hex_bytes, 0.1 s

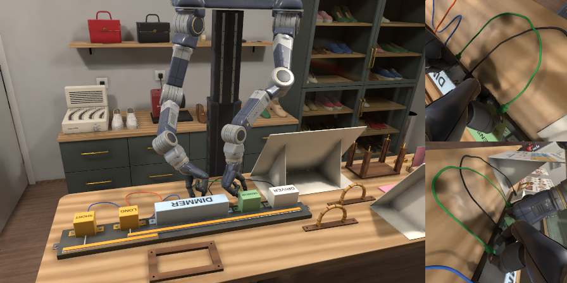R -35 653 948, 6 89 -45, 97 6 25, 1, tips 16 36 124, 16 58 126, 6 45 63, -10 43 56, -22 41 51. L 129 656 992, 64 76 -9, 76 -62 19, 2, tips 16 -34 124, 16 -57 125, 7 -45 63, -10 -43 56, -22 -42 51. Base. Camera 704, 1 41 91, 100 -3 0

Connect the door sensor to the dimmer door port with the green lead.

7F27FF805800800800FFF8008008008008008008008008008008008008008008007EE804805800800800FFF800800800800800800800800800800800800800800800800800800
